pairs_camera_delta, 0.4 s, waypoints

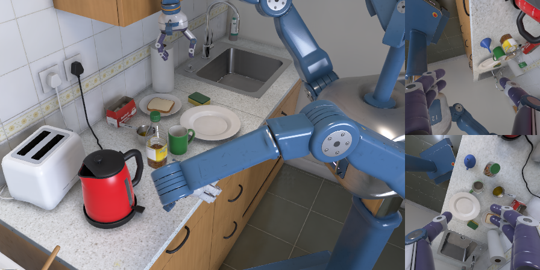R -84 -271 1202, 8 75 66, -100 2 9, 69, tips 0 -46 146, 12 40 147, -12 40 147. L -14 114 941, 19 8 98, -77 -60 20, 99, tips 0 59 145, 12 -57 147, -12 -57 147. Camera 942, 4 -79 -61

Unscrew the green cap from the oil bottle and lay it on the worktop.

R: position x=-27 y=+52 z=+7 rotation rx=-0.7 ry=+36.3 rz=+32.1 grip=-3 thumb thumb_x=+0 thumb_y=+4 thumb_z=+0 index index_x=+0 index_y=+1 index_z=+0 middle middle_x=+0 middle_y=+1 middle_z=+0 | L: position x=-42 y=+0 z=+106 rotation rx=+19.1 ry=-2.3 rz=-18.3 grip=+1 thumb thumb_x=+0 thumb_y=+1 thumb_z=+0 index index_x=+0 index_y=-1 index_z=+0 middle middle_x=+0 middle_y=-1 middle_z=+0
